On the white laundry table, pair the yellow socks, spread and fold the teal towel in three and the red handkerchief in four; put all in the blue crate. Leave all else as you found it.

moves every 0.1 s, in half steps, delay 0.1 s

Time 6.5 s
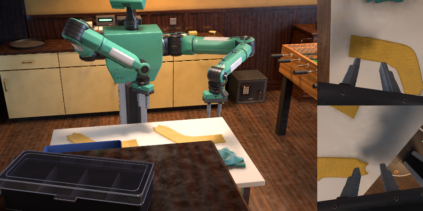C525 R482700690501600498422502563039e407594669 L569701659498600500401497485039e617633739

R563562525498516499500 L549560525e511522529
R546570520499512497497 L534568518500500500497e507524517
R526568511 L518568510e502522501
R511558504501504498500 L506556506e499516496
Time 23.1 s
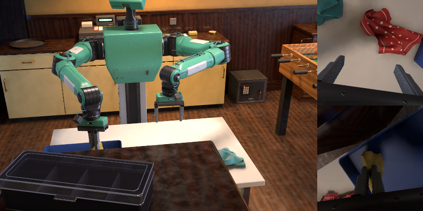C525 R434689566503599485403506523007e390629658 L511686622497600500401497485099e575626691

R434558501e477536501
R436558502e473532504
R437556500497500501500e474534502
R438558503
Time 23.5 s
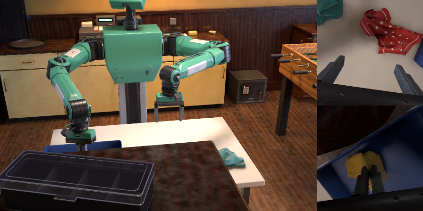C525 R420701565502599486403505523007e383635659 L511686622497600500401497485099e575626691

R438558503
R439558501499500502500
R439556501
R441558501497500501500
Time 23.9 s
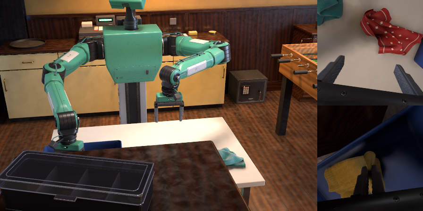C525 R407714564501599485403504523007e377642660 L511686622497600500401497485099e575626691

R442552502496502501500
R451544503495502503500
R459536503495500503500
R465530503496500501508
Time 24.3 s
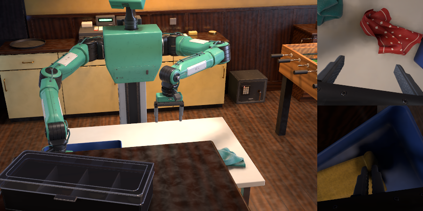C525 R396725564500598483403504523007e372648662 L511686622497600500401497485099e575626691

R478516501
hold
R499498502
R499498504499500502500
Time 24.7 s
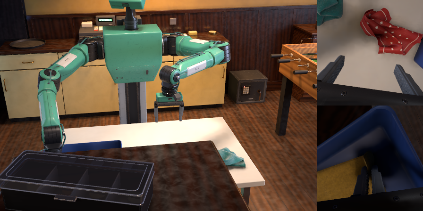C525 R392729564500598481403504523008e370650662 L511686622497600500401497485099e575626691

hold
R501496503
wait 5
R501496504
hold
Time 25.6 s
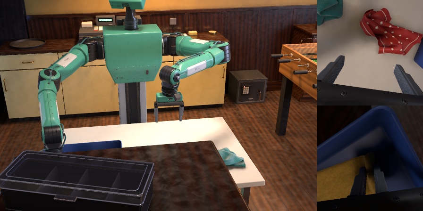C525 R392729564499598481403504523015e370650662 L511686622497600500401497485099e575626691

hold
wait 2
R499498504
R497498503500500500512
R492496504
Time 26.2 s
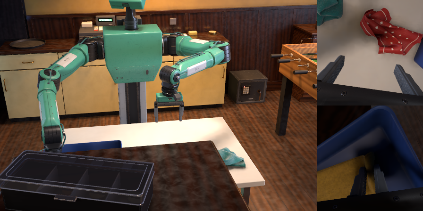C525 R391729564499598481403504523016e369650662 L511686622497600500401497485099e575626691

R489496503500500500529
R483488501
R481476500
R487440500
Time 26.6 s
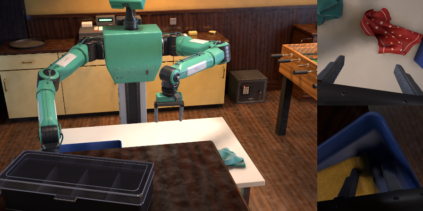C525 R388727564499598481403504523046e368649663 L511686622497600500401497485099e575626691

R496408505500498500504
R510392516499496502500
R522396528499494502508
R539416547499490502500
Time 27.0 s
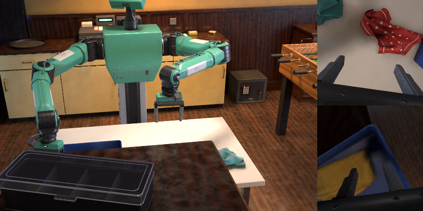C525 R389709565499598481402503521058e363641664 L511686622497600500401497485099e575626691

R554434564501486503510e467454518
R565452576501482503500e471458518
R570460580501482503510
R570466580501482503500
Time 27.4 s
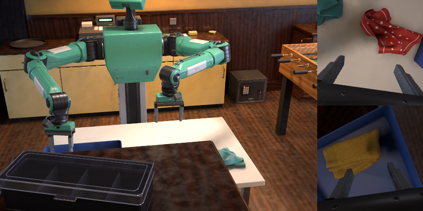C525 R400697578499598480401501511077e354630669 L511686622497600500401497485099e575626691

R570466580501480504509
R568466580501480504500
R568466580501482503509
R567468577501482503500
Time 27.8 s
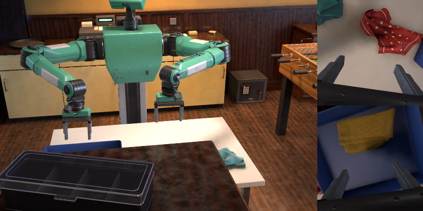C525 R414689594499598480400498497096e350624672 L511686622497600500401497485099e574626691

R563470571503484503504
R552474559501486503500e514480496
R536480544502490501500e511482497
R521488526e509492497
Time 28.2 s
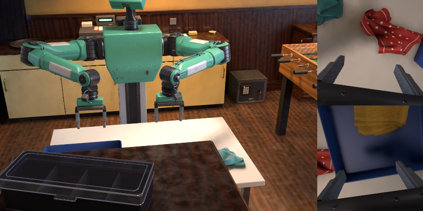C525 R426684607499598480401496486100e351620672 L511686622497600500401497485099e574626691

hold
R501500503500500500500
R499498502
B500501500
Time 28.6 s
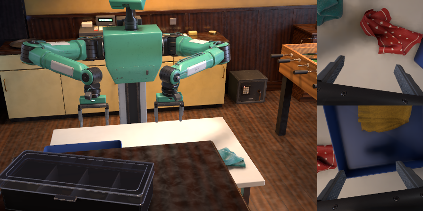C525 R428683609499598481401497485100e351618673 L511686622497600500401497485099e574627691

B500507500
B501519500
B501533499
B501545499
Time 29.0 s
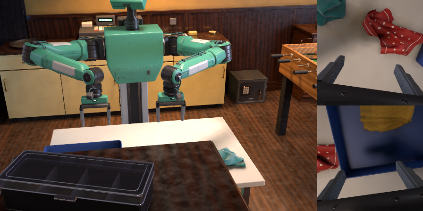C525 R431683610500598481401497485100e355618673 L514686622498600500401498485099e578627692

B501555499
B502562499
R499498502 B502564499
B502563499
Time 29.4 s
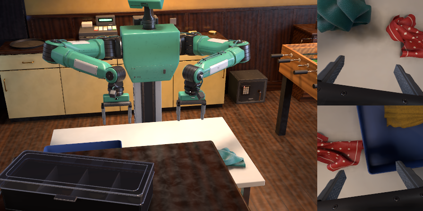C525 R459683614499598481401497485100e383618677 L542686626497600500401497485099e606627695

B502558500
B501551500
B501541500
B501528500
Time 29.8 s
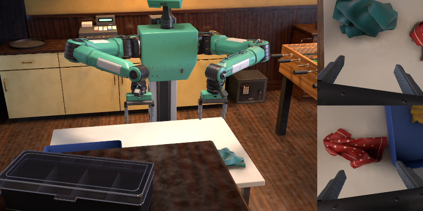C525 R479683616499598481401496486100e400618679 L562686628497600500401497485099e624627697

B500514500
hold
hold
hold
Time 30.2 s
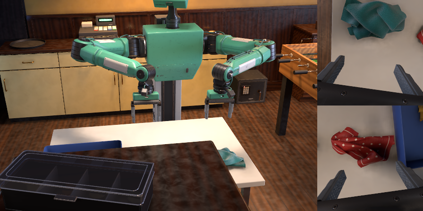C525 R484683617499598481401496486100e408618681 L567686629497600500401497485099e631627698

hold
hold
hold
hold
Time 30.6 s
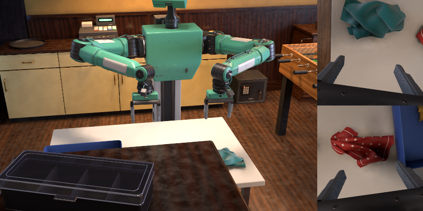C525 R484683617499598481401497485100e408618680 L567686629497600500401497485099e631627698

hold
L509504499500516500496
L519512494498534499486
L529522489498550499500
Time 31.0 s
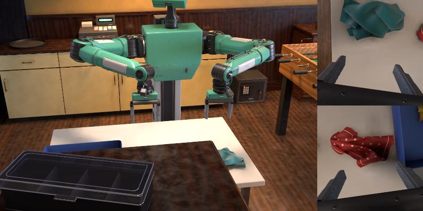C525 R484683617499598481401497486100e408618681 L568687628497600500400497493086e631627698

L534526488498558499491
L536528487499562497500e504516501
L534526486497566497490
L534526486496566499500
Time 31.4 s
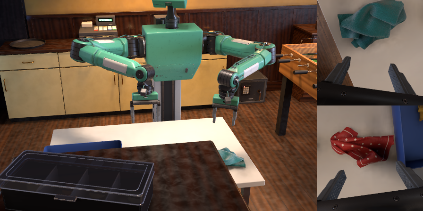C525 R484683617499598481401497486100e408618681 L575693625498600500406498535067e633631699

L536528487498566499491
L537528485499564497500
L535526484499564497491e498514499
L534528486498566499500
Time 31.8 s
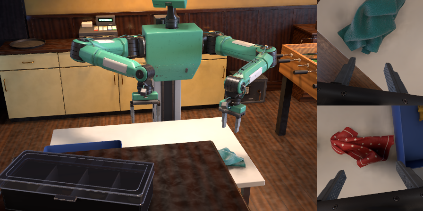C525 R484683617499598481401497486100e408618681 L582699622499600500433500574048e634635699

L536528487498566499490
L536534487499566497500
L534542486499564497493
L532556487499560497500e491528495
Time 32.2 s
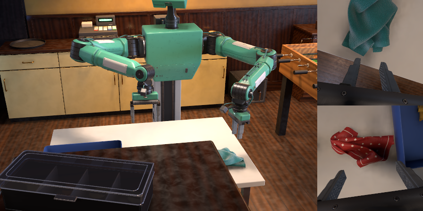C525 R484683617499598481401497486100e408618681 L589706618499600500475500597031e635639700

L527566488498554499500
L519564494498536499500
L511558499498520499500
L504532501
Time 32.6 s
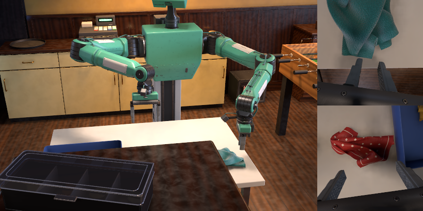C525 R484683617499598481401497486100e408618681 L594721616500600499508501600031e634647699

L502508501500502500497
L499496502500500500497
hold
hold
